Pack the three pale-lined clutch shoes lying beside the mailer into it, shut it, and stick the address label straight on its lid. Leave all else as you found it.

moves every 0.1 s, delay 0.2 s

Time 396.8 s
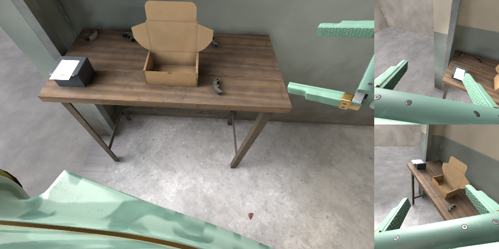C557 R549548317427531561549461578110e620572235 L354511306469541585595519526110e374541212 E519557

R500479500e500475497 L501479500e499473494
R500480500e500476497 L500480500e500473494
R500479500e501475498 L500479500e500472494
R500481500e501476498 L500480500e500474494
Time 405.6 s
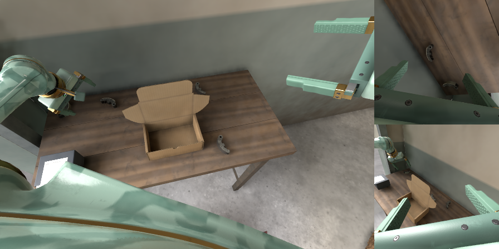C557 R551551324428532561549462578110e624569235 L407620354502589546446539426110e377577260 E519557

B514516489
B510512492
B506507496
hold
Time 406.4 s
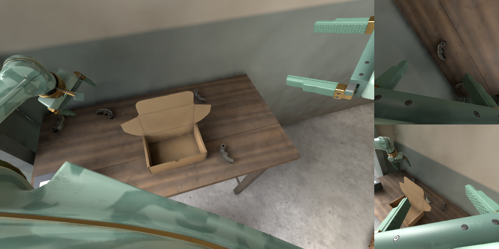C557 R551550324427532561549462578110e623569236 L407619355502589546446540426110e376577264 E519557

L500509505499499501460
L501519511499497502460
L500528517497494505460
L498536519495490508482
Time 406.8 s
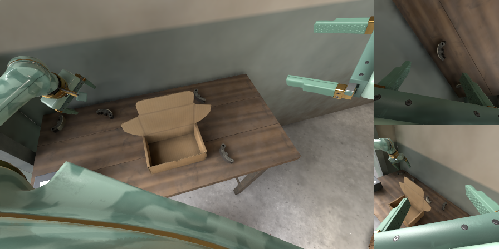C557 R551550324428532561549462578110e623569236 L408622356500589545446538425083e377578265 E519557

L496540521494487510500e530524531
L496542522493486511500
L498540522494487511500
L500538521494488511500
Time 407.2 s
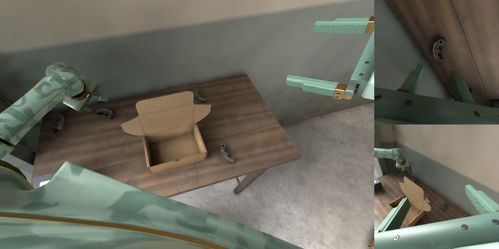C557 R551551324428532561549462578110e623569236 L406641366480592535457523413053e390588280 E519557

L500531516495491509500
L500522510497494506500
L500511504499497503500
L500503501
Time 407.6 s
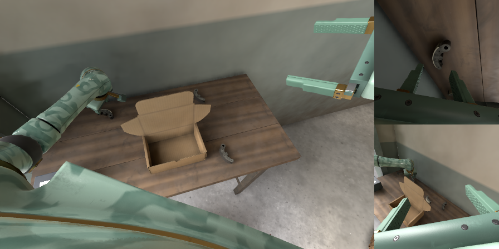C557 R551551324428532561549462578110e623569236 L405654373464590524467512406053e405593291 E519557

hold
hold
L499508501
L499515502501499501500
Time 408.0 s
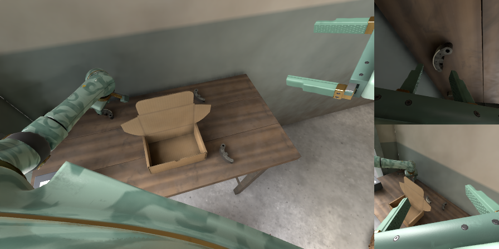C557 R551551324428532561549462578110e623569236 L406655374463590524468511406053e406593292 E519557

L498519502
L497520502
L497519502
L497516501
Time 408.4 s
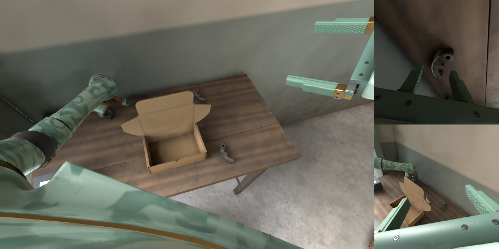C557 R551551324428532561549462578110e623569236 L405663375462589524469512406053e409594294 E519557

L499508501
L500502500
hold
L500500499500500500460
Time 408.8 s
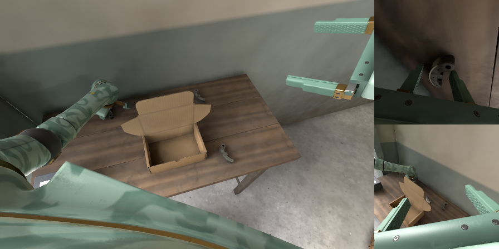C557 R551551324428532561549462578110e623569236 L404668376462589524469512406053e411594295 E519557

L500500499500500500460
L500500500500500500460
L500500500500500500490
L499501500500500500490
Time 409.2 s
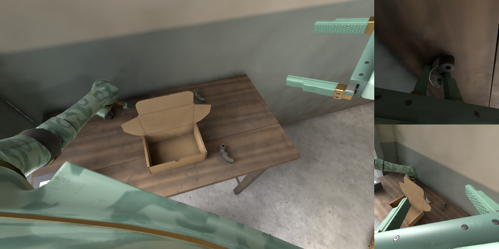C557 R551551324427532561549462578110e623569236 L404667376462589524469512406025e411594296 E519557

L499501500500500499490
hold
hold
hold
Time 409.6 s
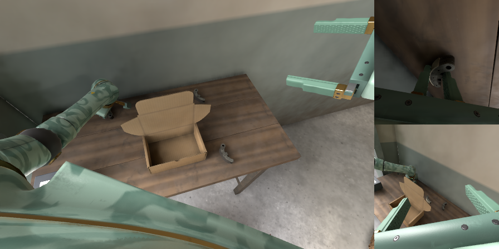C557 R551551324427532561549462578110e623569236 L404667376462589524469512406025e411594296 E519557

hold
L499491498500502500500
L497479495500504500500
L492470486499506499500e469494481
L488465474498508498500e458489473
L488468462498510498500e454485465
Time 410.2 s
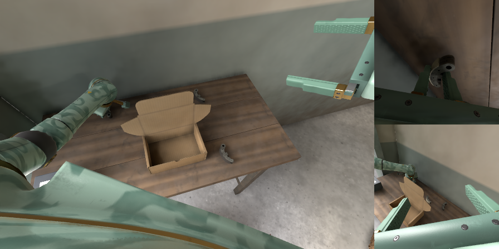C557 R551551324427532561549462578110e623569236 L403662374463590525465512407025e404593290 E519557

L490475455498510498500e455479461
L496480451498511497500
L503481449497511497500
L512482450497512497500
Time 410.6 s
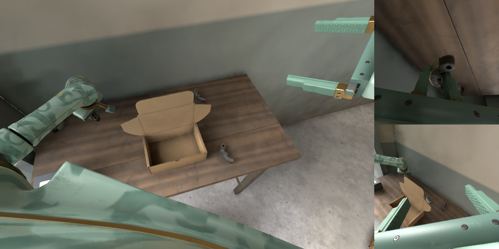C557 R551550324427532561549462578110e623569236 L399649357470591528452511413025e384584274 E519557

L519483453498512497500
L526483455498512498500
L532484459499511498500
L538484465500511498500
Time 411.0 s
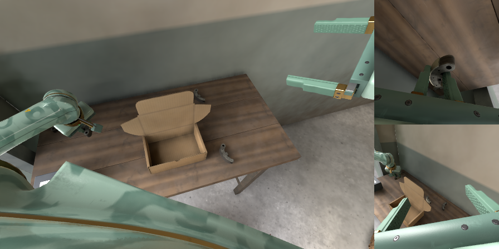C557 R551550324427532561549462578110e623569236 L404643338479593529439511421025e375575263 E519557

L542484470500511498500
L546485475500511499500
L549486480501511500500
L552488486501511500500
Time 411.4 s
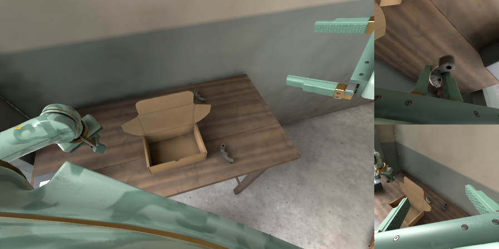C557 R551550324427532561549462578110e623569236 L422635321487594532426512434025e374574258 E519557

L554490491501511500500
L554494496502511500500
L554497501503511501500
L554502505503510501500
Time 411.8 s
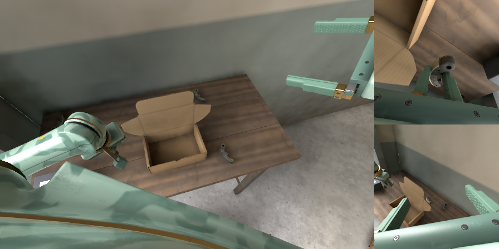C557 R551550324428532561549462578110e623569236 L445631315492593536416513448025e388591263 E519557

L553507509502510501500
L550515513502511501500
L545523516502510501500e527508524
L538532517502509500500e519501525
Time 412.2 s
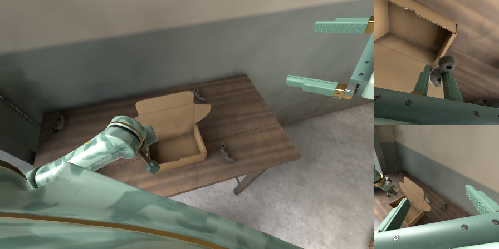C557 R551550324428532561549462578110e623569236 L468633318496591540408512463025e409604269 E519557

L530539516502508500500e512499521
L522543513502507500500e508498517
L514544510502506500500
L507538506501505499500
